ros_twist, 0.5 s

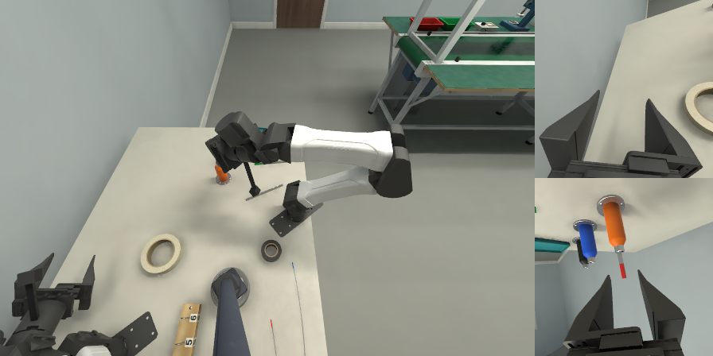R 290 -181 153, 82 19 -53, -21 98 3, 44. L 270 262 129, 86 -29 -42, -48 -71 -51, 75. Camera -104 -44 634, 45 -35 -83, -61 -79 0

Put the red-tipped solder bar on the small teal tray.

right_twist: {linear: {x: 0.054, y: 0.003, z: -0.030}, angular: {x: -0.02, y: -0.03, z: -0.01}}
right_gripper: {position: 0.034}
left_twist: {linear: {x: 0.000, y: 0.000, z: 0.000}, angular: {x: 0.00, y: 0.00, z: 0.00}}
left_gripper: {position: 0.075}
